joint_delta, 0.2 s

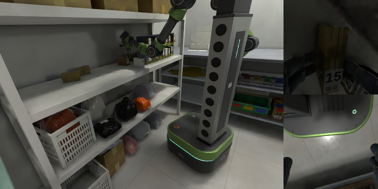R joints -5 -45 100 3 -95 4, 32 -219 525, 0 0 -100, 100 0 0, 126, tips 0 -75 146, 12 74 147, -12 74 147. L joints 11 29 85 46 -74 131, 721 230 879, 26 -23 -94, 70 -62 35, 46, tips 0 32 145, 12 -31 147, -12 -31 147. Torso joints 527. Base. Camera -560 1020 1114, 74 -53 -41, -60 -80 -6

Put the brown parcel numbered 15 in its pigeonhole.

L500500500500500500491t500496500i500504500m500505500 B500500500
